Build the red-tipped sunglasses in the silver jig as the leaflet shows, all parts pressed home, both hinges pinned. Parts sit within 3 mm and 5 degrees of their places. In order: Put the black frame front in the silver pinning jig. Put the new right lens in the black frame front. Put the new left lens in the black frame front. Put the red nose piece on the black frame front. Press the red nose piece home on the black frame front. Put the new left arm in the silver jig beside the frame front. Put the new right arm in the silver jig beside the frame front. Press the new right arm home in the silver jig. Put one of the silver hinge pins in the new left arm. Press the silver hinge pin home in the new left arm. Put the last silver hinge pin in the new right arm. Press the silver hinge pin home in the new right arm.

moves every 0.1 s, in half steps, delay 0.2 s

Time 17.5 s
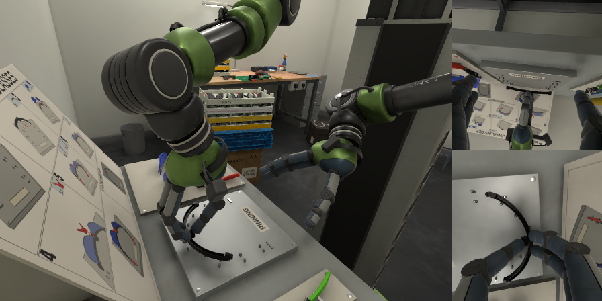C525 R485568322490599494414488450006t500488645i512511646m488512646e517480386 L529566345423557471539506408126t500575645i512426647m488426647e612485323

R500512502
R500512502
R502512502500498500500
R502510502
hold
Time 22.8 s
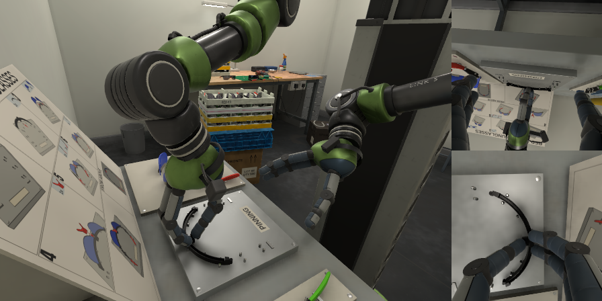C525 R485571323493599487416487447005t500490645i512511646m488513647e517480387 L528566344423557471539506408126t500575645i512426647m488426647e612485323

hold
R502508502498500504500t500507497i500495499m500493497
R504516504494500508500t500512494i500491497m500489495
R506522508492500510500t500514493i500490497m500487495
R506528510492500512500t500514493
R506534510494500512500t500513494i500489496
R506538512494500510500m500487495
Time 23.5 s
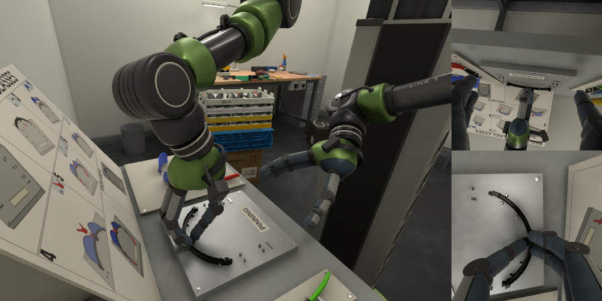C525 R485572323490598484417483447003t500491644i512511645m488512646e518481390 L529565345423557471539506408126t500575645i512426647m488426647e611485323

R504540510
R502538510500500502500
hold
hold
hold
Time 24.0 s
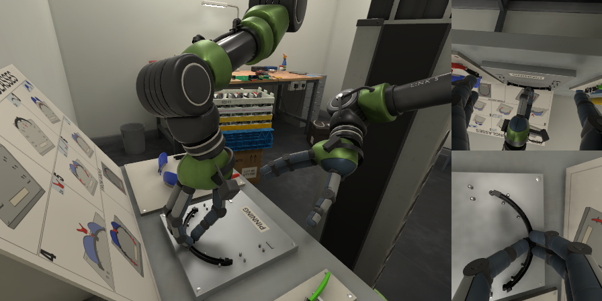C525 R486573323482596479418473449002t500494642i512512645m488514646e522482394 L529565345423557471539506408126t500575645i512426647m488426647e611485323

R500536508506500496500
R500528506508500492500
R498520504510500490500
R496512502512500486500
R496504500512500486500
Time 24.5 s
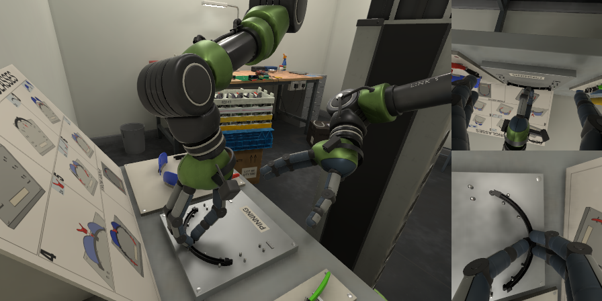C525 R486573323483596479418474449002t500494642i512512645m488514646e522483394 L529565345423557471539506408126t500575645i512426647m488426647e611485323

R496496500512498486500
R496492498510498488500
R498492500
R498492500504500496500
hold
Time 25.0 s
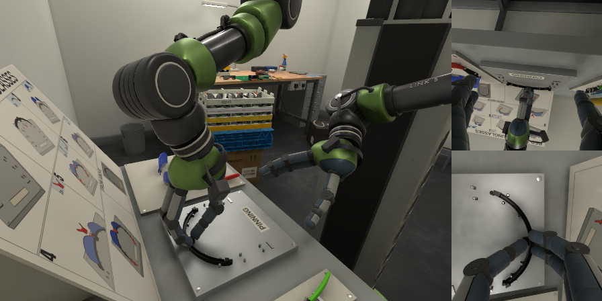C525 R485572323492599486417485447003t500492644i512511646m488513647e518481389 L528566344423557471539506408126t500575645i512426647m488426647e612485322

hold
hold
Rt500510495i500493497m500490495
Rt500505498i500499500m500498499
Rt500501501i500503502m500503502
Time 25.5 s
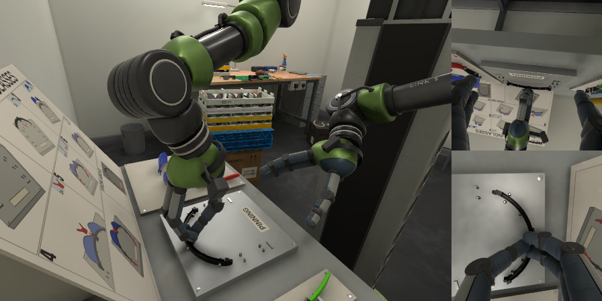C525 R485571323493599487417487446000t500495643i512503643m488504643e517480388 L529565345423557471539506408126t500575645i512426647m488426647e612485322

Rt500500501i500503502m500503502
R498500498t500496501i500506502m500506502
Rt500492501i500509502m500509502
Rt500491501i500509501m500509501
Rt500492501i500507501m500509502
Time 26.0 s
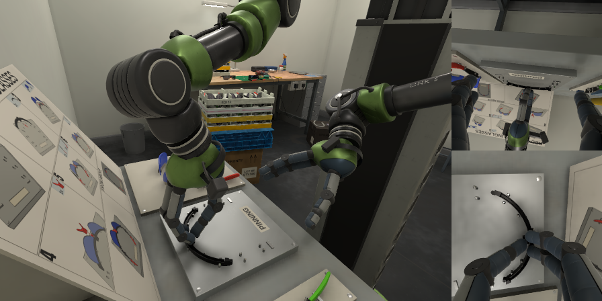C525 R485571323493599487417487446000t500491644i512508645m488507645e517480388 L529565344423557471539506408126t500575645i512426647m488426647e612485323

Rt500496501i500505501m500508502
Rt500499500m500503500
Ri500501500m500500499
Rm500499500
hold
hold
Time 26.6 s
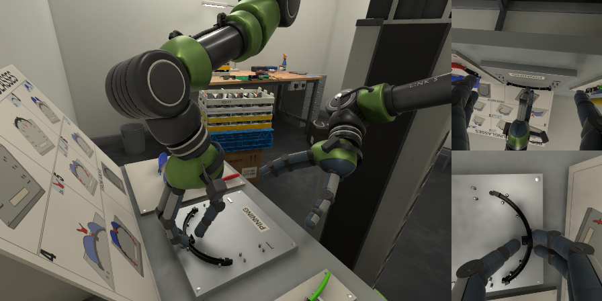C525 R485571323493599487417487447016t500483645i512516647m488516646e517480388 L528565344423557471539506408126t500575645i512426647m488426647e612485322

R502484502
R500468502498500500500
R500454508488498506500
R497448520480494513500
R486456549481484517500
R473468577489474518500
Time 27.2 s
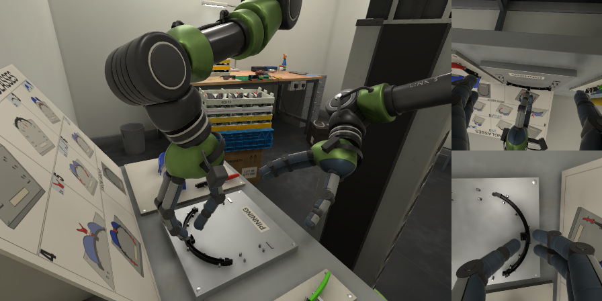C525 R485566323491598484417484446016t500483645i512516647m488516647e519481390 L528566344423557471539506408126t500575645i512426647m488426647e612485322

R461484601499466518500
R458494612507462518500
R456498614511462516500
R456500616513462516500
R456500614515462516500
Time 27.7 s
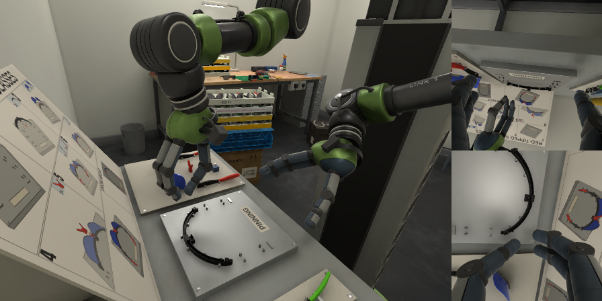C525 R478561340484596476433471432016t500483645i512516647m488516647e528485406 L528566345423557471539506408126t500575645i512426647m488426647e612485323

R460500609514462514500
R467504583518470501500
R478510555522480489500
R487518526521490483500
R492522508518496485500
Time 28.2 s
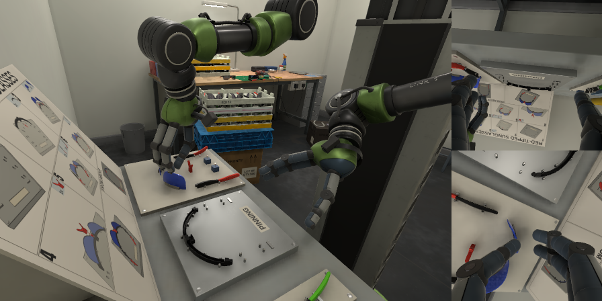C525 R470561361482596479453473416016t500483645i512516647m488516647e534486414 L528566345423557471539506408126t500575645i512426647m488426647e612485323

R498518502510500490500
hold
hold
hold
hold
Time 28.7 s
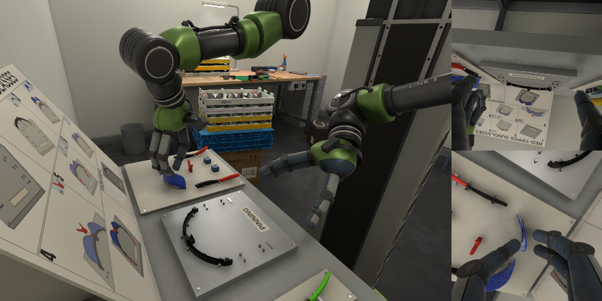C525 R468565364493599489455487412016t500483645i512516647m488516647e528485409 L528566344423557471539506408126t500575645i512426647m488426647e612485323

hold
hold
hold
R500498500
R500498500
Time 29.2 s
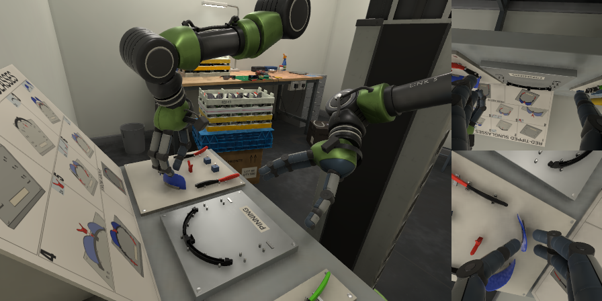C525 R468565364493599489455487412016t500483645i512516647m488516647e528485409 L528566344423557471539506408126t500575645i512426647m488426647e612485323

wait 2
R502510500504498496500
R502520498508498492500
R502526498
R502526500
R502520500
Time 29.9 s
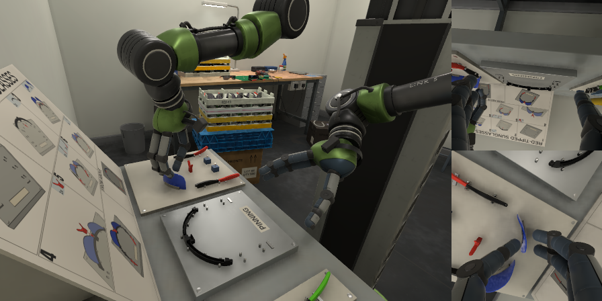C525 R468566364494599491455490411016t500483645i512516647m488516647e526485407 L528566345423557471539506408126t500575645i512426647m488426647e612485323

R504516502
hold
hold
hold
Rt500504500i500496500m500495500
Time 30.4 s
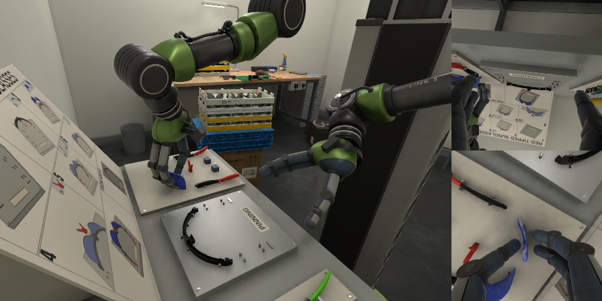C525 R468570364496600493455492411016t500483645i512516647m488516647e524485406 L528566345423557471539506408126t500575645i512426647m488426647e612485323

Ri500495500m500494500
Rt500504500i500495500m500494500
Rt500505500i500495500m500494500
Ri500495500m500494500
Rt500505500i500495500m500494500
